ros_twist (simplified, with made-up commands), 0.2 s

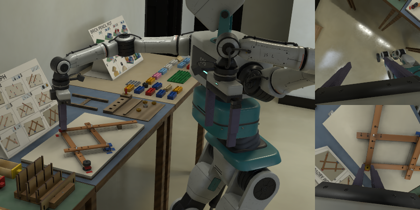R 611 -312 61, 0 0 -100, -2 100 0, 22. L 282 403 321, 0 0 -100, 0 -100 0, 128. Base. Camera 924 1537 942, -34 -86 -39, -94 35 4

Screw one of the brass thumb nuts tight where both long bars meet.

right_twist: {linear: {x: 0.000, y: 0.000, z: 0.000}, angular: {x: 0.00, y: 0.00, z: -1.56}}
right_gripper: {position: 0.000}
left_twist: {linear: {x: 0.000, y: 0.000, z: 0.000}, angular: {x: 0.00, y: 0.00, z: 0.00}}
left_gripper: {position: 0.128}
cmd_vel: {linear: {x: 0.000, y: 0.000}, angular: {z: 0.00}}
